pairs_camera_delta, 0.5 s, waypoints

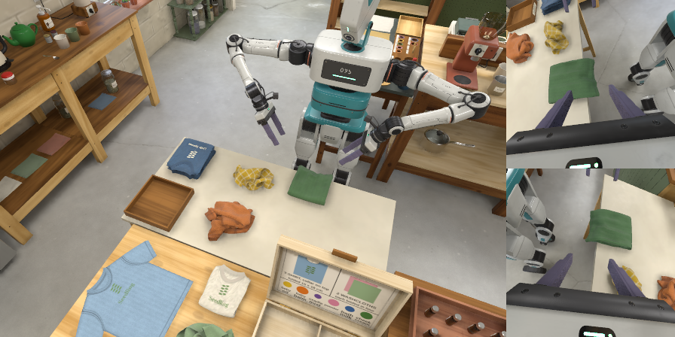R 125 -150 1537, 48 78 39, -37 59 -72, 85. L 418 -58 1459, -59 45 67, 37 -59 72, 87. Base. Camera 2018, 0 -64 -76

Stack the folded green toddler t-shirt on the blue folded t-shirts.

R: position x=+84 y=+65 z=-16 rotation rx=-32.5 ry=-3.0 rz=-5.5 | L: position x=-6 y=+37 z=+9 rotation rx=-22.4 ry=-14.1 rz=+20.1 | base forward=+0 left=+0 turn_left=+0.0
